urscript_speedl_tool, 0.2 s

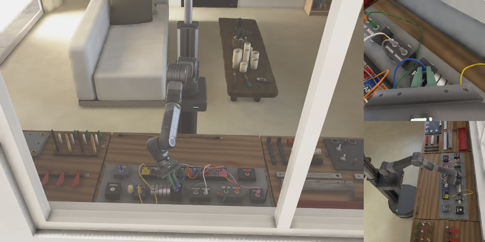R -28 1339 1164, 39 82 -41, -72 0 -69, 11. Base. Camera 1422, 0 63 78, 100 0 0

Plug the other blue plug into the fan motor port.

speedl(in_tool([-0.001, -0.001, -0.004, 0.01, 0.00, 0.00]), a=5)
rq_move(207)
set_base([0.000, 0.000, 0.00])
